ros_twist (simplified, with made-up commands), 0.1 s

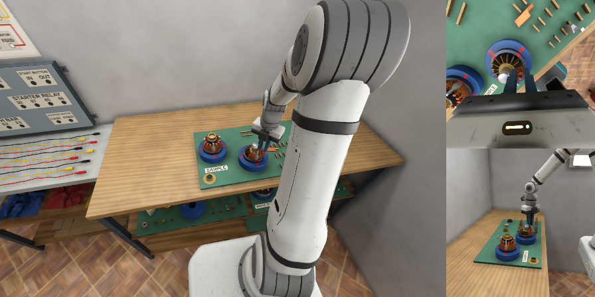R 474 -113 120, 0 1 -100, -69 -72 -1, 14. Base. Camera 1 137 680, 66 -11 -74, -17 -99 0

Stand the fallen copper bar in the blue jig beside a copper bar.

twist: {linear: {x: -0.002, y: 0.001, z: 0.015}, angular: {x: 0.00, y: 0.00, z: 0.00}}
gripper: {position: 0.014}
cmd_vel: {linear: {x: 0.000, y: 0.000}, angular: {z: 0.00}}
